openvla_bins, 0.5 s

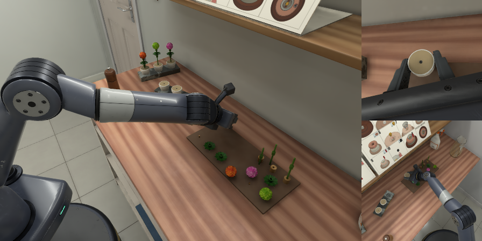R 153 -12 760, 52 7 85, 77 40 -50, 43. Base. Camera 568, -4 -75 -66

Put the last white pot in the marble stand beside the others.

77 78 178 128 113 114 93 128 128 128
